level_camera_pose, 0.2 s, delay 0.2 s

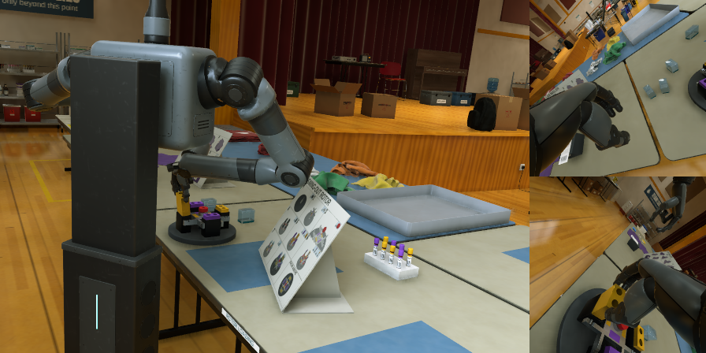R -244 469 1664, 7 98 20, -52 -13 84, 44, tips 17 17 124, 26 78 125, 6 78 125, -14 43 57. L -409 336 1943, 0 100 0, -76 0 -65, 39, tips 17 -19 124, 26 -74 125, 6 -75 124, -13 -40 66. Base. Camera 1425, 2 23 97, 100 -8 0
R439617666507598520448487584044t500500500i500500500m500500500r500500500 L398584736500600500424500435039t500500500i500500500m500500500r500500500 B500500500

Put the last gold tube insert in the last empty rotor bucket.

R439619666507598517448488585029t503535489i498481496m500482495 Lm500499500r500499499
